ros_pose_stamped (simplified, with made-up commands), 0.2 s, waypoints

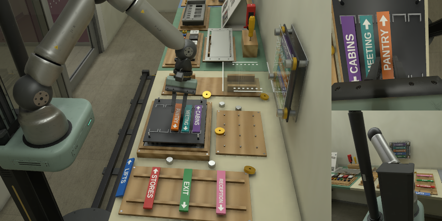R 467 187 70, -14 -32 -94, -99 -1 15, 25. Base. Camera 609 -786 786, -15 79 -59, 99 14 -7
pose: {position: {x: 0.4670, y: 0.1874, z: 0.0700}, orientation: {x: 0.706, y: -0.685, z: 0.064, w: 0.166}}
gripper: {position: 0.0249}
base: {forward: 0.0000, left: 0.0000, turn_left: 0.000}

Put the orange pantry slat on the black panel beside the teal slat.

pose: {position: {x: 0.4671, y: 0.1890, z: 0.0666}, orientation: {x: 0.707, y: -0.684, z: 0.060, w: 0.168}}
gripper: {position: 0.0000}
base: {forward: 0.0000, left: 0.0001, turn_left: 0.000}
